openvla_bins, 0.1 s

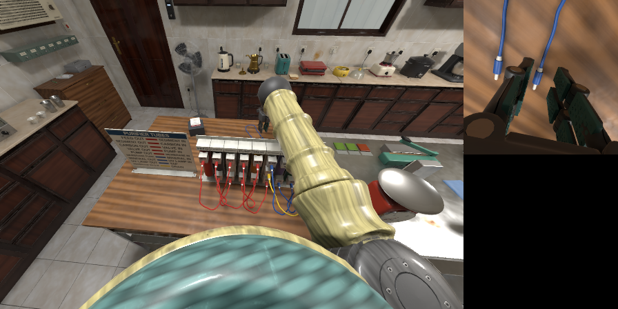R 236 -192 1170, 0 67 74, 95 -24 21, 30. Base. Head -17 48. Camera 827, 0 -67 -74

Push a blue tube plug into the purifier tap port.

128 135 136 128 128 128 60 128 128 128 128 128
